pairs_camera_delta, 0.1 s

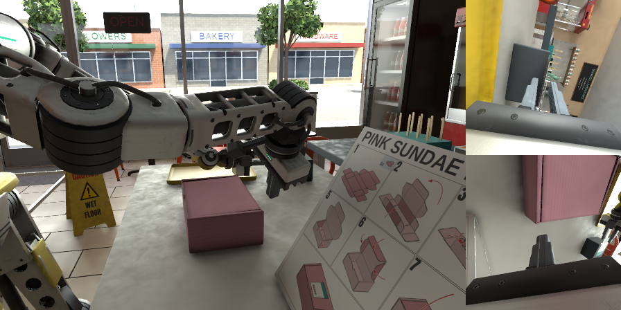R 80 72 637, -4 71 70, -45 -64 62, 0. L 121 7 1074, 95 -3 31, 5 -97 -25, 22. Base. Camera 357, -2 -97 -25

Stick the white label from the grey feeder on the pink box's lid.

R: position x=+0 y=+0 z=+0 | L: position x=+0 y=+0 z=+0 rotation rx=+0.0 ry=+0.0 rz=-0.1 grip=-18 | base forward=+0 left=+0 turn_left=+0.0
